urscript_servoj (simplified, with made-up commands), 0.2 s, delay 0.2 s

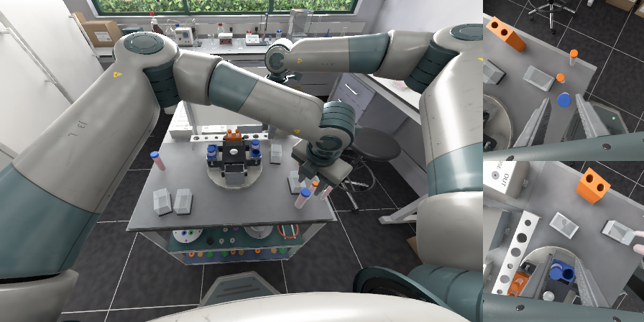R joints 108 35 -105 98 -77 83 -41, 625 -187 202, 1 0 -100, -98 -21 -1, 44. L joints 104 -14 -96 105 -92 70 -120, 382 -265 171, 13 -22 -97, -87 -50 0, 49. Torso joints 728. Base. Camera 134 -13 601, 66 -9 -75, -14 -99 0
right: servoj([1.8780, 0.6133, -1.8396, 1.7139, -1.3450, 1.4456, -0.7235])
right: rq_move(167)
left: servoj([1.8189, -0.2485, -1.6736, 1.8273, -1.6082, 1.2227, -2.0867])
left: rq_move(157)
set_torso([0.728])
set_base([0.000, 0.000, 0.0000])

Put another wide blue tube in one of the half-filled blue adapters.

right: servoj([1.8578, 0.7357, -1.8325, 1.7411, -1.3819, 1.4685, -1.1623])
left: servoj([1.8019, -0.2451, -1.6909, 1.8390, -1.6462, 1.1999, -2.0684])
set_base([0.000, 0.000, 0.0001])
